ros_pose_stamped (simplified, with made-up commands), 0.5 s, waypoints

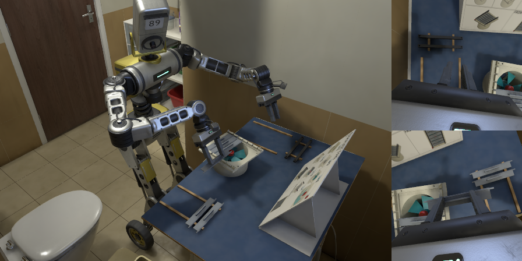R 512 -147 996, 50 -4 -87, -9 -100 0, 59. L 579 220 1014, 49 -10 -86, -20 -98 0, 22. Base. Camera 1047 -948 1810, -51 64 -58, 79 61 -1
right_pose: {position: {x: 0.5122, y: -0.1474, z: 0.9964}, orientation: {x: 0.965, y: -0.041, z: 0.257, w: 0.011}}
right_gripper: {position: 0.0591}
left_pose: {position: {x: 0.5788, y: 0.2204, z: 1.0135}, orientation: {x: 0.961, y: -0.098, z: 0.259, w: 0.027}}
left_gripper: {position: 0.0219}
base: {forward: 0.0000, left: 0.0000, turn_left: 0.000}

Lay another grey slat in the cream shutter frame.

right_pose: {position: {x: 0.5086, y: -0.0290, z: 0.9919}, orientation: {x: 0.965, y: -0.042, z: 0.258, w: 0.011}}
right_gripper: {position: 0.0551}
left_pose: {position: {x: 0.5785, y: 0.2203, z: 1.0133}, orientation: {x: 0.961, y: -0.098, z: 0.259, w: 0.027}}
base: {forward: 0.0000, left: 0.0001, turn_left: 0.000}
